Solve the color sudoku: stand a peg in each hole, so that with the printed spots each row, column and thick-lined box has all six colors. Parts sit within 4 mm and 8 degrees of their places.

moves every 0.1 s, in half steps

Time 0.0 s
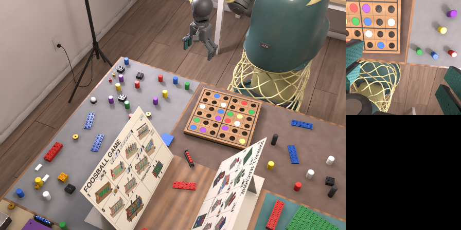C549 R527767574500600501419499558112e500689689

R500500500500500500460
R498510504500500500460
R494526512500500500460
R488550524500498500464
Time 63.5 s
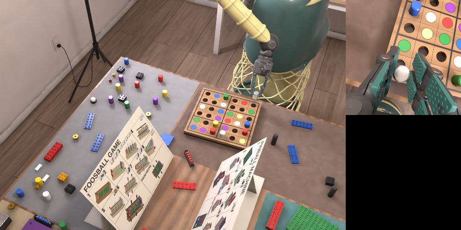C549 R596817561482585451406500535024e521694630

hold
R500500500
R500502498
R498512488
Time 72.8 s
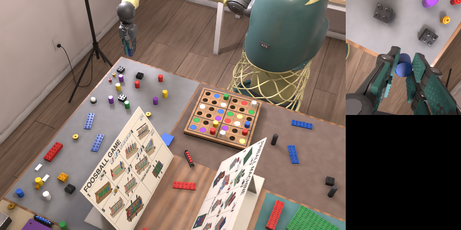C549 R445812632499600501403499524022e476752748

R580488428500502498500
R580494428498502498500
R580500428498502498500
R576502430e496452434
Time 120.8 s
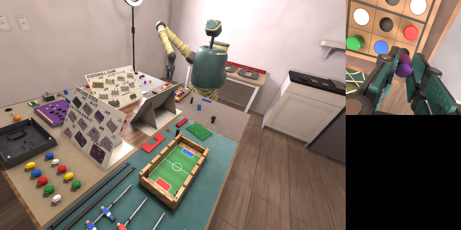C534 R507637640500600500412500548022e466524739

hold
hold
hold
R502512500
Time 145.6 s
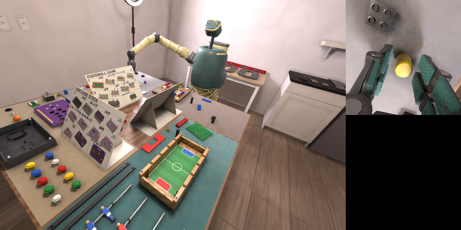C534 R397652670500600500412500547042e451558771

hold
hold
hold
R502496500
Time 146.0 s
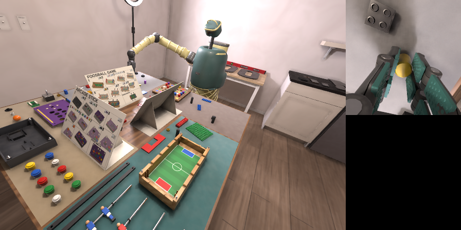C534 R397652670500600500412500547022e451558771

R502478500
R502456500500500500494
R508432497e507480509
R515418494e512474510
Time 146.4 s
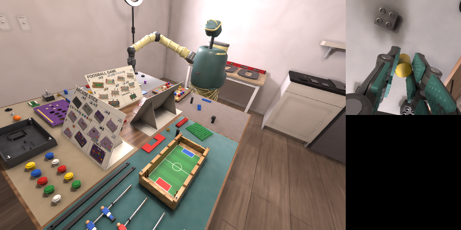C534 R398640669500600500412500547022e452555772

R538424485e513468508
R563438475e513470504
R584458466e512470498
R596476462e511472494
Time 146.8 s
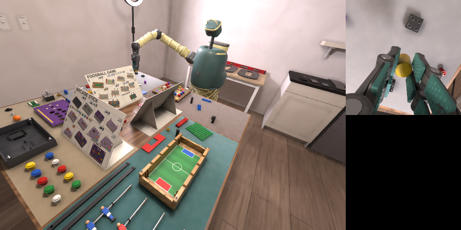C534 R412629664500600500412500548022e455548774

R599488460e509476489
R599496460e508478485
R599498460e507478479
R601498460e507476475
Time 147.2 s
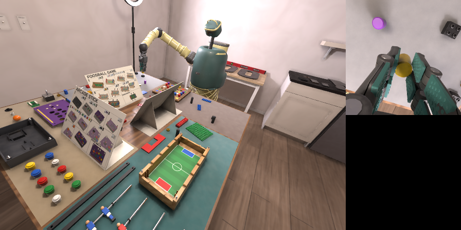C534 R434628655499600500412499548022e457542770

R603500459e506476471
R603500459e507476467
R602500462e509476462
R601500460e510474456
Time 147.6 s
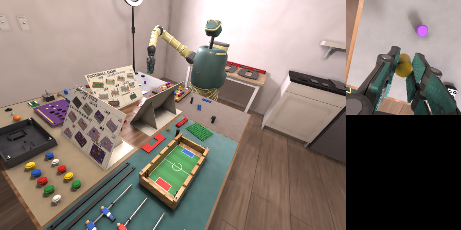C534 R456628646499600500412499548022e459536763

R601500460e511472452
R601500460e513472448
R601498460e515472445
R601500460e518472441
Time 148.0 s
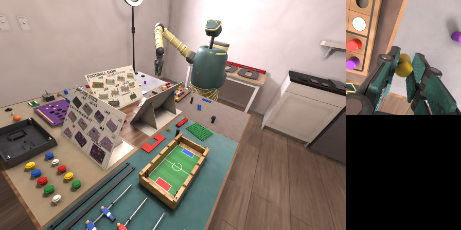C534 R478628638499600500412499548022e462530751

R601502460e519474437
R601502460e521476434
R599508460e523476430
R598516462e524482428
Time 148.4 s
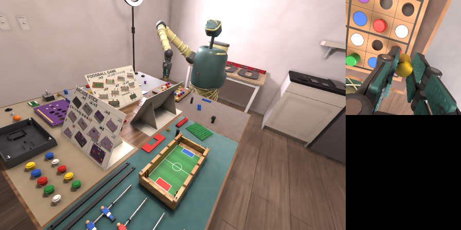C534 R500629629499600500412499548022e467524736

R582526468e519490433
R561532475
R536532485
R517528494
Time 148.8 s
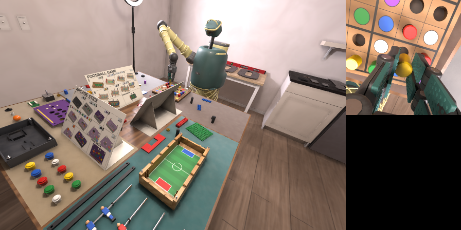C534 R511636625499600500412499548022e471522723

R506516499
hold
hold
R498510498
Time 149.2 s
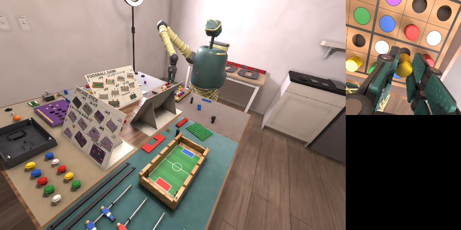C534 R512637625500600500412500548022e471522722

R498522498
R498528498e492516489
R500526500
R500522500
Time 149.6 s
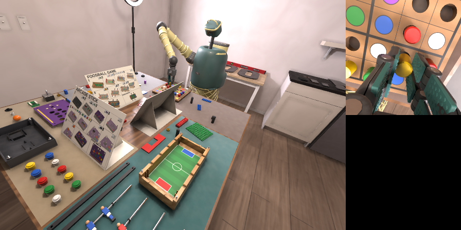C534 R511643624500600500412500547022e470525720

R500518500
R500516500
R500516500
R502516500
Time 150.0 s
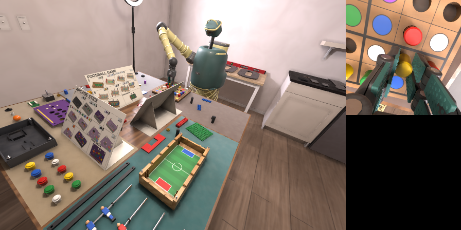C534 R511646625500600500412500548022e470526718

R500518500
R500508498
hold
hold
hold
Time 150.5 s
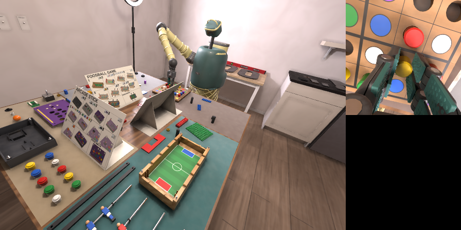C534 R511648624500600500412500548022e470526717

R500500500500500500511
hold
hold
hold
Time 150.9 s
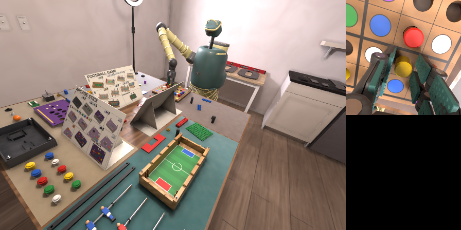C534 R511648624500600500412500548033e469526717

R502496500
R502480500e497498510
R498462500
R490442501
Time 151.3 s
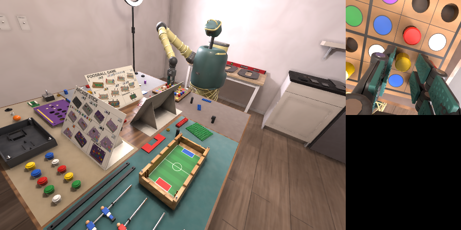C534 R511643625500600500412500547033e469525719

R478430505500500500523e502482546
R453434511e490494558
R427450514e484504561
R411468516e480514557
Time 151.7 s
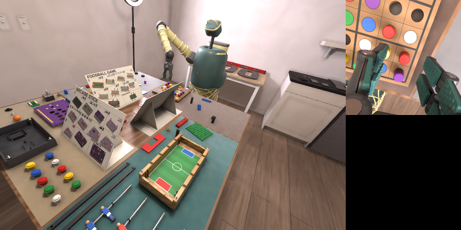C534 R499630627500600500412500547056e468523731

R403482518e477522554
R402492520e478524547
R400500520e480524543
R400500520e481526539
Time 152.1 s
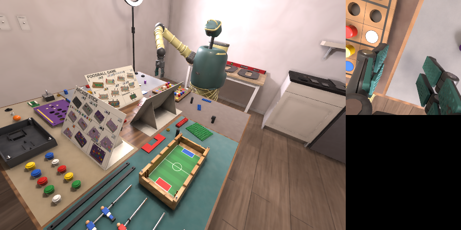C534 R477628631501600500412501547056e463529743

R402500518e483526535
R402504520e484526531
R402508520e484526527
R404518520e485528520
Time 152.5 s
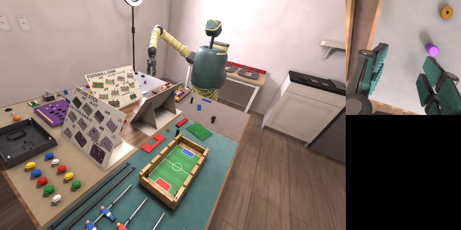C534 R455629636501600500412501547056e459535750

R409528517e484530512
R431538512
R455544508
R476538503
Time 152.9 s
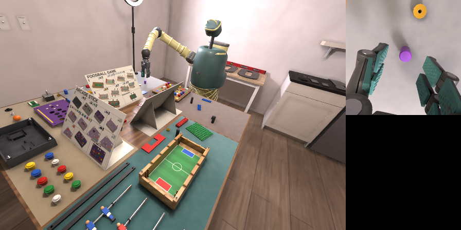C534 R441638639501600500412501547056e456541752

R492528501
R500514500
hold
hold
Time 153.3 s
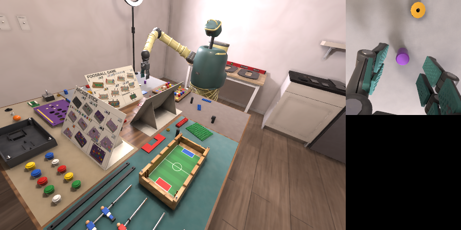C534 R441641639500600500412500547056e455542751

R502508500500500500486
R502522500
R502532500e494516497
R502534502e492518497
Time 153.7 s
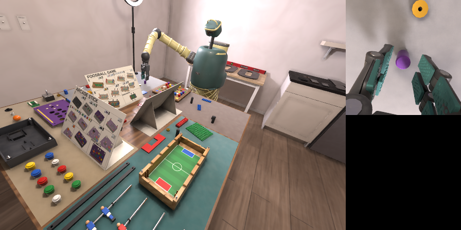C534 R441646639500600500412500547042e454544750

R502534502e494514497
R502526500e495510495
R502518500
R502510500
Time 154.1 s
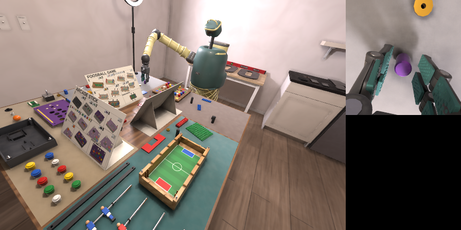C534 R441651639500600500412500547042e453547749

R502506500
hold
hold
R500498500500500502475
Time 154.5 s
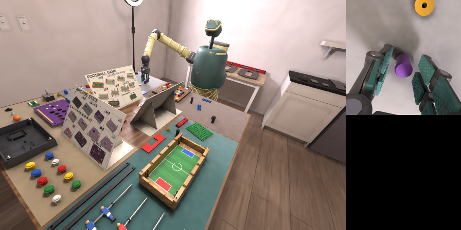C534 R441652639500600500412500547042e453547749

hold
hold
hold
R500496500
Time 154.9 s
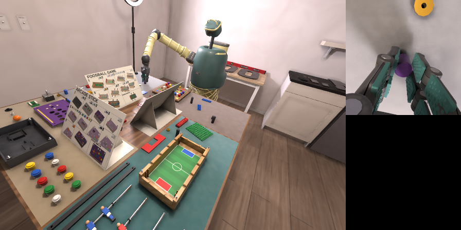C534 R441651639500600500412500547022e453547749

R500478500
R502456500500500500494
R510430497e510478517
R519416493e514472516
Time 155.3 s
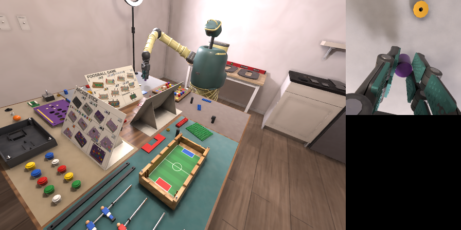C534 R442640638500600500412500547022e455543751

R544422486e519464503
R572438478e521460489
R593460471e519462477
R604478467e518468467
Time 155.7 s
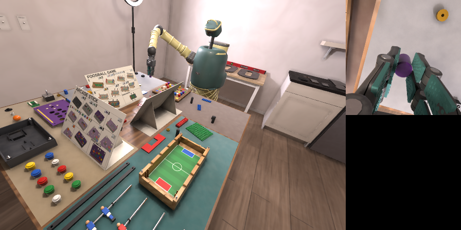C534 R459628633499600500412499547022e459535749

R607492469500500498500
R609498469
R608498467e519474451
R608500467e519478447
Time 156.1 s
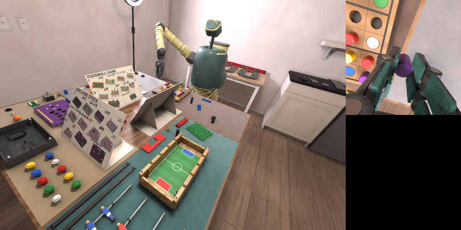C534 R482628626499600500412499548022e464528739

R606502467e524476444
R608500467e528476440
R608500467e530476437
R609500469e533476435
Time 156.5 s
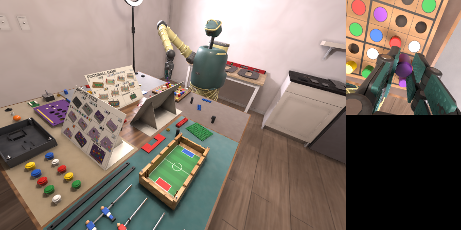C534 R506628619499600500412499548022e470522725

R607502469e537478434
R606502467e541480432
R606508467e542482427
R605514469e542486427
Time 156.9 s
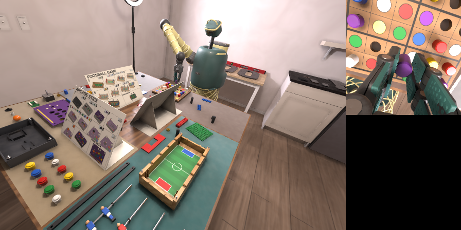C534 R529629612499600500412499548022e480517710

R589524473
R568532478
R540534486
R517528494
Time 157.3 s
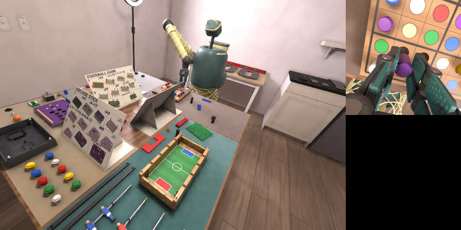C534 R542636608499600500412499547022e488516696

R504516499500500498500e493512493
hold
hold
hold
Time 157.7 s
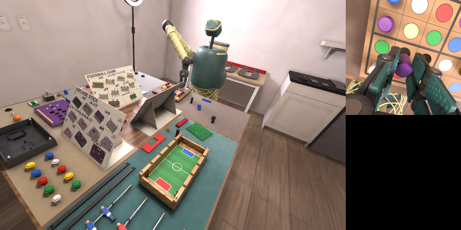C534 R542637608500600500412500547022e487517696

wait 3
R500500500
hold
hold
R498512500
R498524500
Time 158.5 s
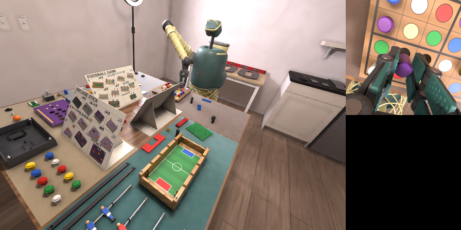C534 R542638608500600500412500547022e487518695

R498528498
R498526498
R500522500e497512490
R500518500
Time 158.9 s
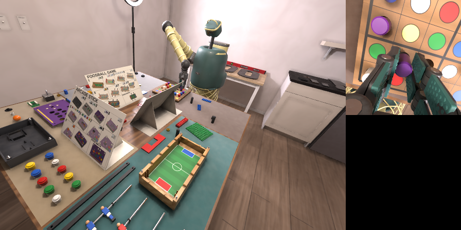C534 R541644608500600500412500547022e487520692

R500516500
R500516500
R500518502
R500514500
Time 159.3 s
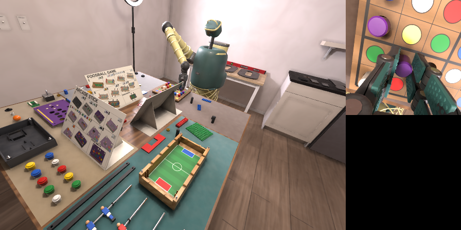C534 R541647608500600500412500547022e486521691

hold
hold
hold
R500500502500500500511
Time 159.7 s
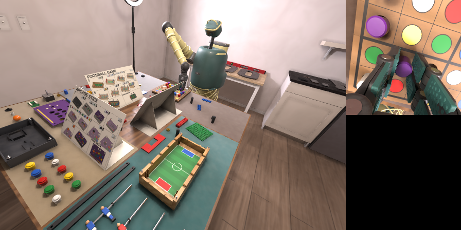C534 R541648608500600500412500547022e487522690

hold
R500500500
hold
R500490500
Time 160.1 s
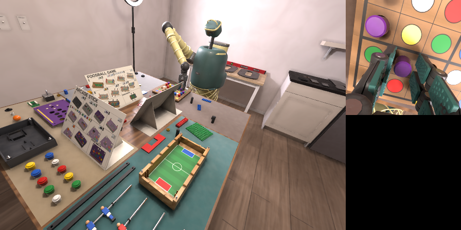C534 R541648608500600500412500547033e487522690

R500470500e498490514
R497444505500500500540e494480531
R486422512498502502540e493470551
R471416522496502503540e488468572
